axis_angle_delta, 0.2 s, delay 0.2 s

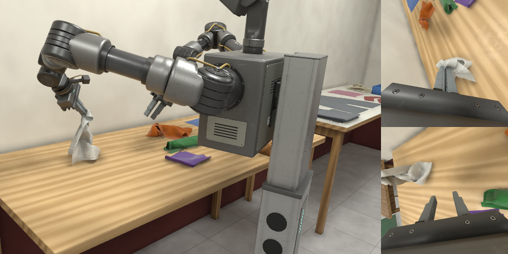R 500 -135 971, 41 37 -84, -9 -90 -44, 39. L 649 102 1007, 0 -67 -75, -41 68 -61, 2. Base. Camera -280 1061 1346, 42 -86 -28, -89 -46 7

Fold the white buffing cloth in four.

right position: -1.8 -0.2 0.8; rotation: 0.05 -0.59 0.81 17.0; gripper: 4.2
left position: -2.0 0.0 5.2; rotation: 0.30 0.76 0.58 10.3; gripper: 0.3
base: 0.0 0.0 0.0
